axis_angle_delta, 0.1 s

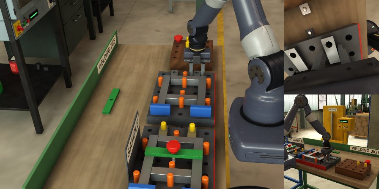R 303 -322 50, -1 0 -100, -100 1 1, 35. Base. Camera 262 1059 842, 17 -82 -54, -98 -17 -6

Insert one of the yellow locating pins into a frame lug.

position: 0.0 0.0 0.6; rotation: -0.74 -0.55 0.38 0.1; gripper: 4.4
base: 0.0 0.0 0.0
